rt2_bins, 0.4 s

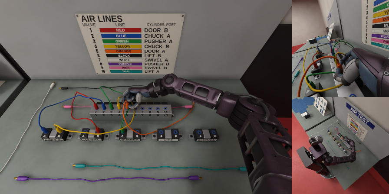R 457 80 82, -57 57 -59, 64 76 11, 3, tips 16 26 90, 16 47 93, 6 38 53, -9 36 46, -18 35 42. Base. Head 0 50. Camera 125 -1 534, 64 0 -76, 0 -100 0

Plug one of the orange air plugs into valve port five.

0 128 128 123 131 126 128 255 128 128 128 128 128 128 128 128 128 128 128 128 128 128 128 128 128 128 128 128
